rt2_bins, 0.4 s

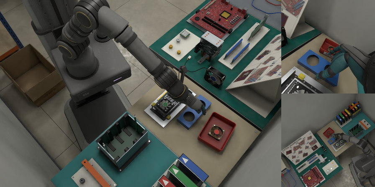R 491 304 60, -9 29 -95, 96 29 0, 50, tips 13 -4 104, 13 82 105, 6 36 62. Base. Camera 774 -67 924, -44 22 -87, 49 87 -3

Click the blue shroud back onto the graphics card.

0 128 128 127 128 128 128 96 128 128 128 128 128 128 128 128 128 128 128 128
